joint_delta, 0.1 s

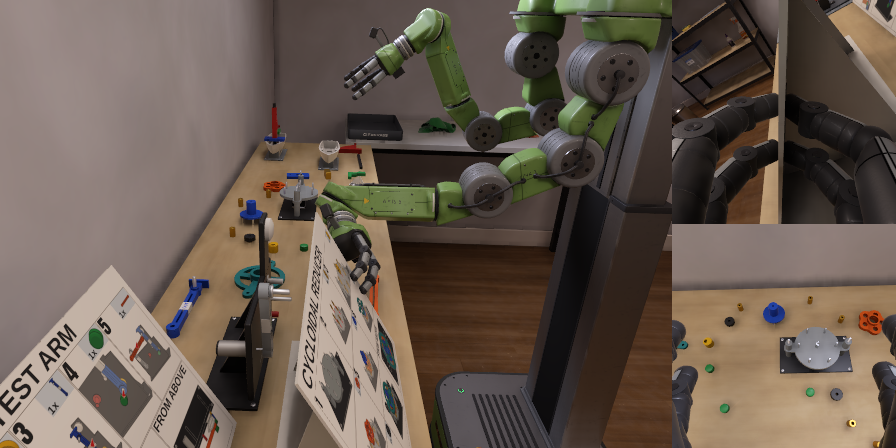R joints 5 -24 85 94 138 129 -138, 538 -221 1192, 79 0 -61, -1 -100 0, 126, tips 18 -74 147, 18 74 147, -18 74 147, -18 -74 147. L joints -4 11 40 37 59 126 -71, 536 405 942, -13 96 -23, 86 0 -50, 0, tips 18 4 145, 18 -8 146, -18 -8 146, -18 4 145. Torso joints 705. Base. Camera 573 1164 1375, 0 -92 -39, -100 -1 3

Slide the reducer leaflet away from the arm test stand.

R500500500500500500500500t500500500i500500500m500500500r500500500 L531494495514526451519500t500470478i500544465m500544465r500461468 B500500500
